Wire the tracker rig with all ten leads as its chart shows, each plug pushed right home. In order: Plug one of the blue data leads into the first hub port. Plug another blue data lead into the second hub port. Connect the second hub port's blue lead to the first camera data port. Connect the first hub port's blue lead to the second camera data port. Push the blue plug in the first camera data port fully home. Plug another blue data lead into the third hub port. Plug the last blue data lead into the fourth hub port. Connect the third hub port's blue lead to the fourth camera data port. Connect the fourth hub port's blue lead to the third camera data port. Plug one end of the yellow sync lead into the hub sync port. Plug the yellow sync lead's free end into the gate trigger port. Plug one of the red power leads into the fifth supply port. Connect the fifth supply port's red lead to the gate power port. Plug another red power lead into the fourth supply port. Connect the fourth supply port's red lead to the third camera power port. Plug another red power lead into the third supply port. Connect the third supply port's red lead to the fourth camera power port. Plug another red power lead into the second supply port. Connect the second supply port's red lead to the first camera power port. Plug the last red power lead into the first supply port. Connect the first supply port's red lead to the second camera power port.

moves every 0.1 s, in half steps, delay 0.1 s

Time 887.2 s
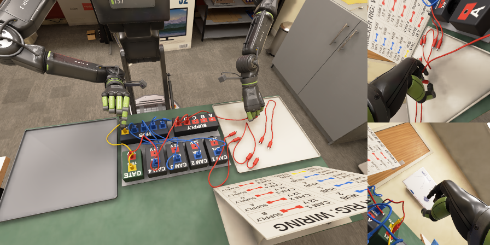C555 R460605323512540409536413467019t515523624i515570625m506544575r490540566l478539559e378572364 L578647365531595501497500600015t517474608i517432610m506457575r490460566l479461559e584559450

Lt498534511i503471509m498442544r495457553l496473547
Lt499524503i503481500m499441527r498439539l492439537
Lt498512499i504491498m500466507r499448514l492439514
Lt499504499m500479499l496461496
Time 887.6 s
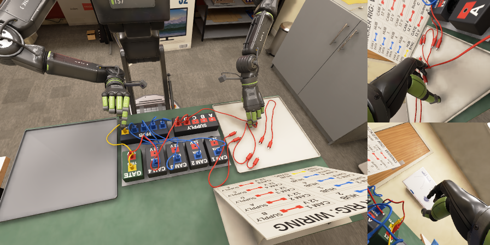C555 R460605323512540409536413467019t515523624i515570625m506544575r490540566l478539559e378572364 L578647365531595501497500600094t516509624i519396624m504404626r486413624l474421610e584559450

Li502497499m500484498r501488498l500485494
Li501497499m500486498
Li501497499m501492498r500497499
Li500498499m501496499
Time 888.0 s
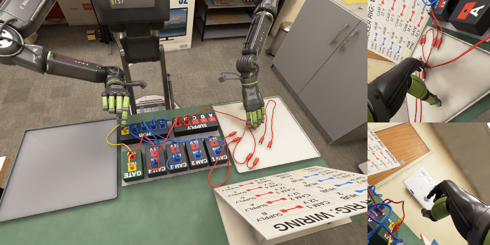C555 R460605323512540409536413467019t515523624i515570625m506544575r490540566l478539559e378572364 L578647365531595501497500600096t515512623i522394624m504389625r488394622l472396603e584559450

Lm501498500
Li499500500m500501500
Lm500501500
Lm500502500
